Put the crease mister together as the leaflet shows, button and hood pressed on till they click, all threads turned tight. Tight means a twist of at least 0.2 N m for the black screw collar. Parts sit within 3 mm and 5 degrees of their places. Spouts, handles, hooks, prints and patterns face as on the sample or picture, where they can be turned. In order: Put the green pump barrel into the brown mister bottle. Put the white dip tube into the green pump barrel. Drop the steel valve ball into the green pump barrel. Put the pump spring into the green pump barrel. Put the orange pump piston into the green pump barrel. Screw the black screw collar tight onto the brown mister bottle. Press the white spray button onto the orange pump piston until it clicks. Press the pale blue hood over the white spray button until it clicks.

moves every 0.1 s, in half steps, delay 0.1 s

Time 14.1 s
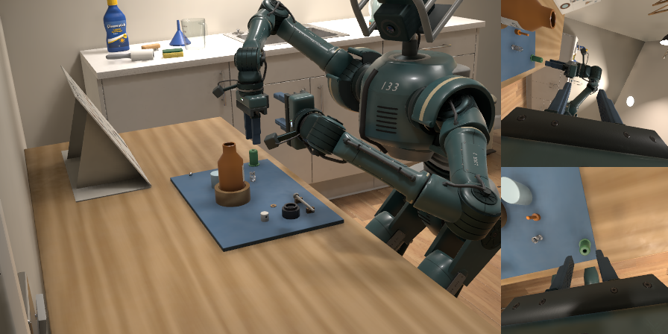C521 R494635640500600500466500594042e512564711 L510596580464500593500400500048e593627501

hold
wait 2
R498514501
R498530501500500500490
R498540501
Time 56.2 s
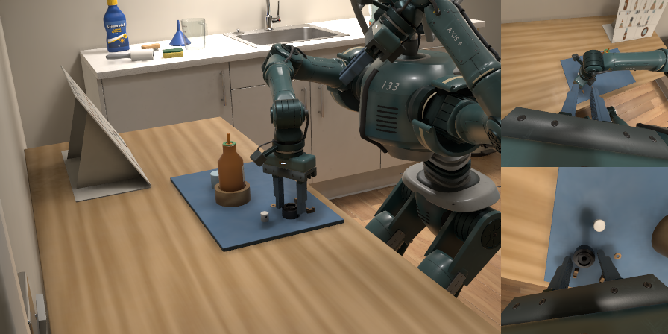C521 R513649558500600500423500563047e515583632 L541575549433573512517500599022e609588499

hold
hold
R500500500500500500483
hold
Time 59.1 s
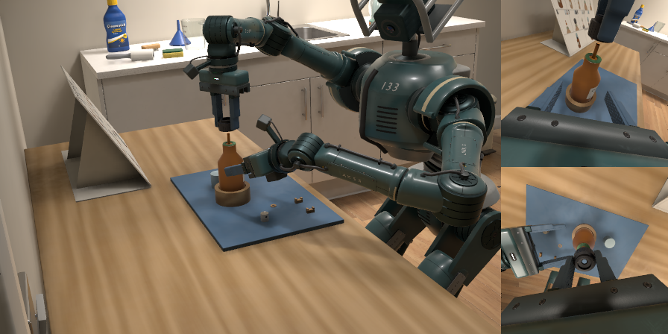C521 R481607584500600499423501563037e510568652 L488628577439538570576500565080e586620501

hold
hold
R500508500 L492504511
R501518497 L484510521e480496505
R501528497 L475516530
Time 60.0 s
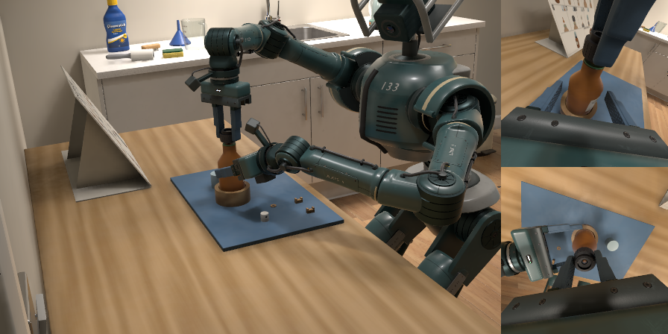C521 R481614584500600500423500563037e507571654 L481632586440537570576500565080e576621505

R500522500 L487510515500500500471
R500518500 L493504508
R500512500
R500506500
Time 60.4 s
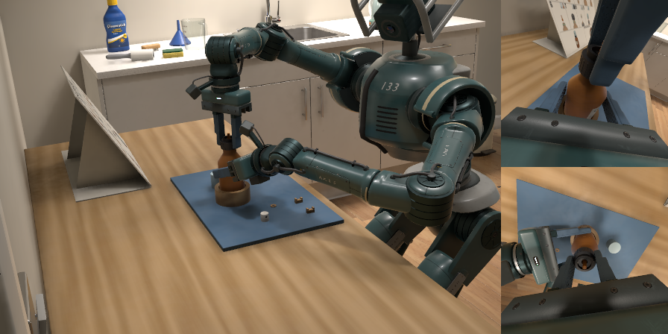C521 R481618584500600499423500563037e506572654 L479634588440537570576500565060e574622507

hold
hold
R500504500502544499500e507490497
R500504500502588499500
R502504499500608500500
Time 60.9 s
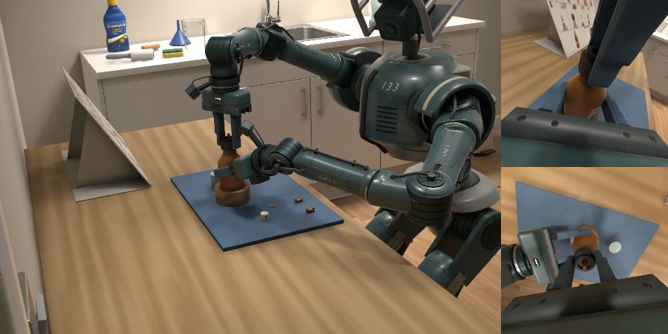C521 R481618584500600500437500578037e507570654 L479634588440538570576499565059e574622507

R502504499499610498500
R502504499499610498500
R502506499499610498500e513484494
R502506499499612498500
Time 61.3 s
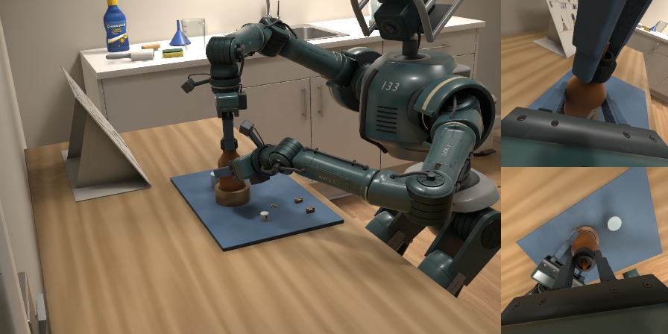C521 R481618584499600500500500600037e508569654 L479634588440538570576500565059e574622507

R502506499498612496500
R502506499498610496500 L500500500
R502506499498610496500
R501506497497610499500e515482495
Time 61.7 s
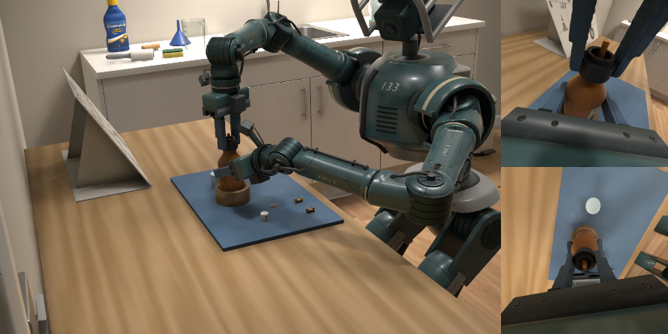C521 R481618584499600501578500563037e512565652 L479634588440538570576500565059e574622507

R501506497497610499500
R501506497497610499500
R501506497497612499500e504496500
R501506497497612499500
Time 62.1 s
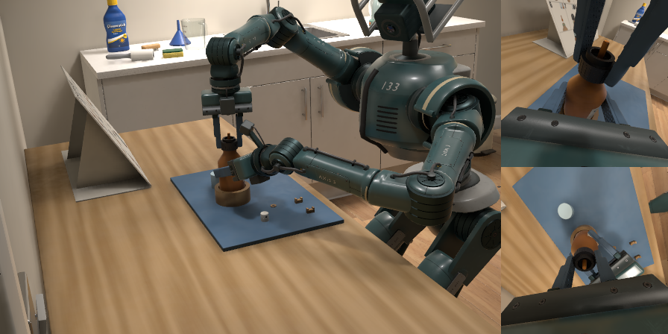C521 R481618584500600501599500489037e514562651 L479634588439538570576500565059e574622507

R499506498497610499500e497500504
R499506498497610499500
R499506498497610499500e497500504
R501506497498612501500
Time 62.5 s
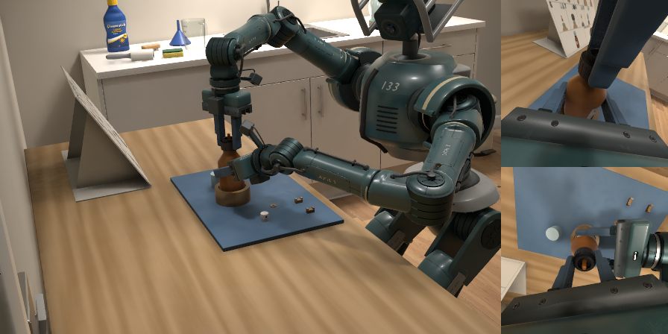C521 R481618584500600501562500421037e515562651 L479634588439538570576500565059e574622507

R499506498498612501500e497502504
R499506498497610499500
R499506498497610499500e495504507
R499506498498610501500
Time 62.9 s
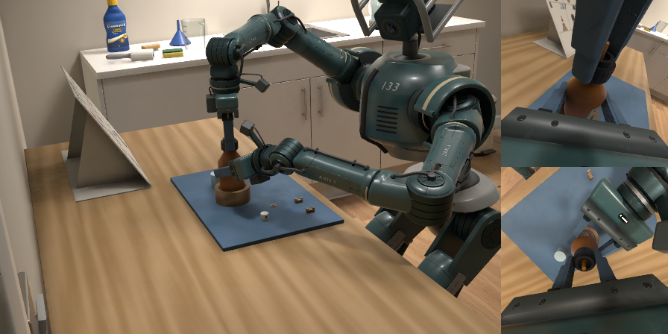C521 R481618584500600501488501401037e514562651 L479634588439538570576500565059e574622507

R499506498498612501500e497500504
R499506498498612501500
R499506498498610501500e497500504
R499506498498610501500
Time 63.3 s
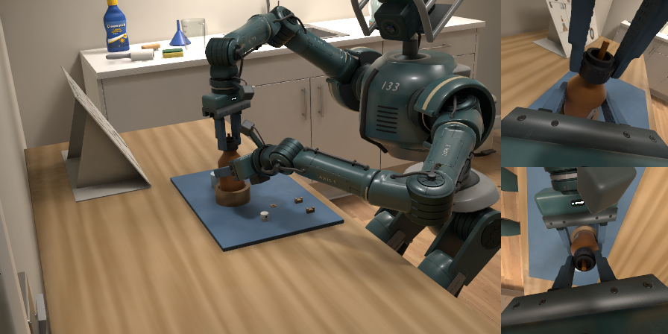C521 R481618584500600501420501439037e514562651 L479634588439537570576500565059e574622507

R500506500498610501500
R500506500498612501500
R500506500500604500500
R499506498500566500500
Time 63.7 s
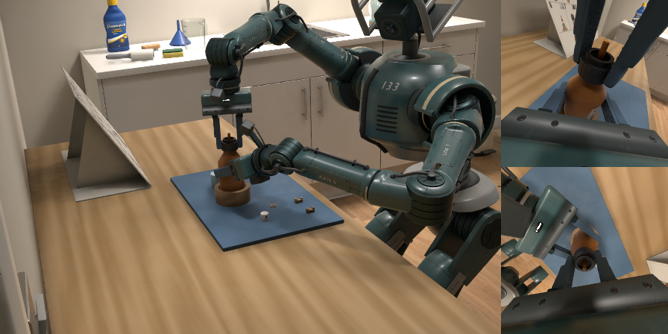C521 R481618584500600500401500514037e517560650 L479633588439537570576500565059e574622507

R499506498500526500500
R500506500
hold
R500506500501500502510
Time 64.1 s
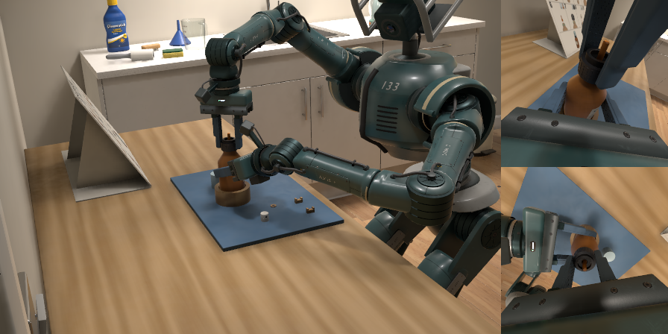C521 R481618584501600500406500533037e517560649 L479634588439537570576500565059e574622507

R500502500
R500498500
R500494500498500501500
R500496500498494501500
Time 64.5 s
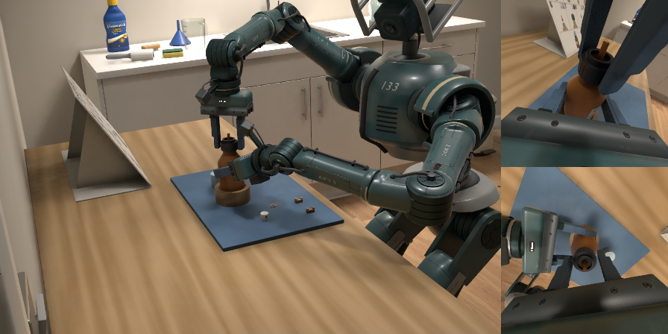C521 R481619584500600501406500533047e517559649 L479634588440537570576500565059e574622507

R500498500500456500500
R500500500500414500500
R499500498500394500500
R500500500501390502500
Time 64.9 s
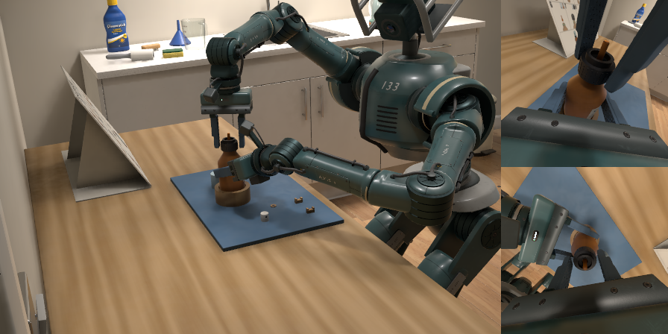C521 R481618584500600500400500493047e515561651 L479634588440537570576500565059e574622507

R500500500501388502500
R500500500501388502500
R500500500500390500500
R500500500500390500500e490512503
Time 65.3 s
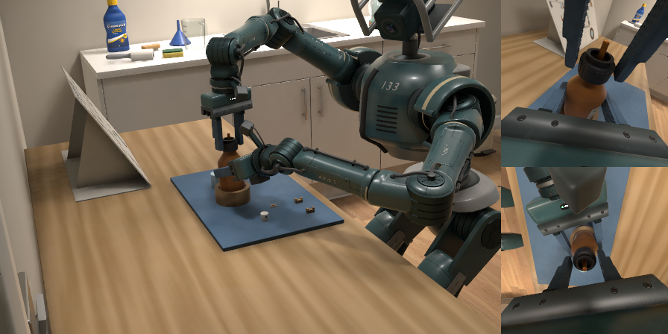C521 R481618584500600500436500424047e511565653 L479634588440537570576500565059e574622507

R500500500501388502500
R500500500501388502500
R500500500501390502500
R500500500501390502500
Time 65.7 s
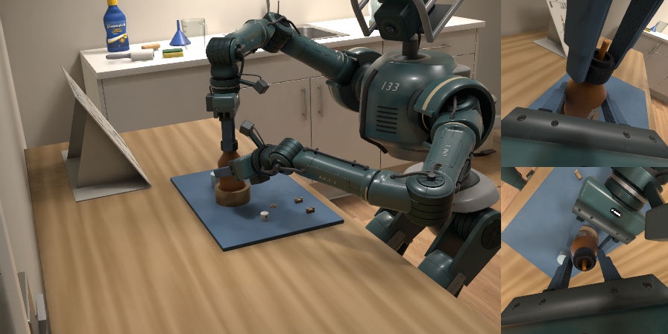C521 R481618584500600500500500400047e510566653 L479634588440537570576500565059e574622507

R500500500501388502500
R500500500500388500500
R500502500500390500500
R500500500501390502500
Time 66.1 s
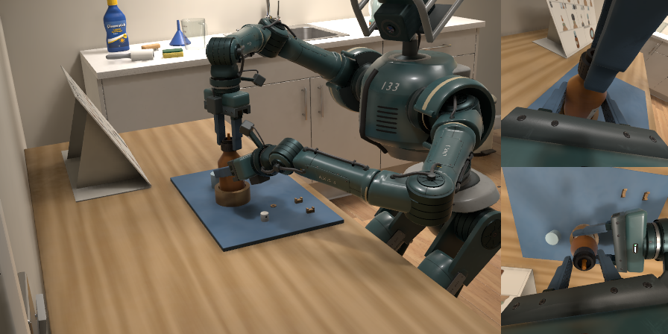C521 R481618584500600500572500431047e508570654 L479634588440537570576500565059e574622507

R500500500501388502500e495508498
R500500500501388502500
R500502500501390502500
R500500500501396502500
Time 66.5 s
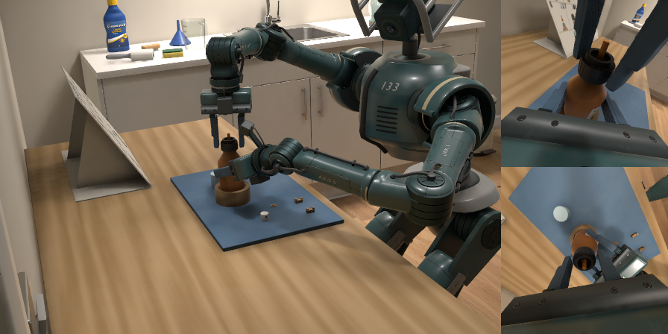C521 R481618584500600500599500514047e506573654 L479634588440537570576500565059e574622507

R500500500500434500500
R500500500500474500500
hold
R500500500500500500483
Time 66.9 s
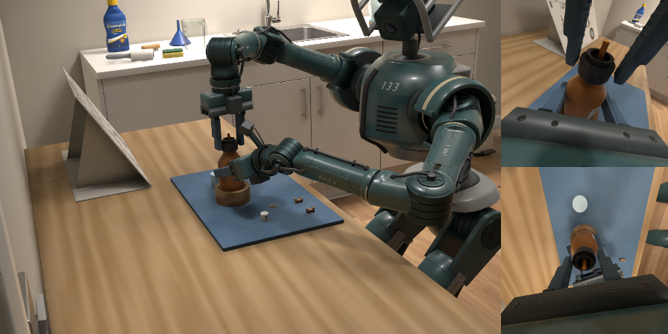C521 R481618584500600500586500551047e505574655 L479634588440537570576500565059e574622507

hold
hold
R500500500
hold
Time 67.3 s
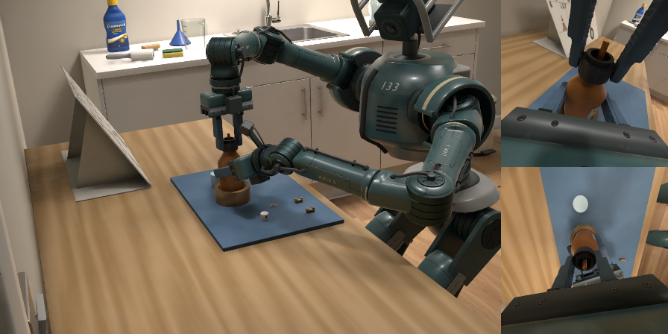C521 R481618584500600500586500551038e505574655 L479634588440537570576500565059e574622507

hold
R500500500500542500490
R500500500499582498500
R500500500499600498500
R500500500499602498500e510484497
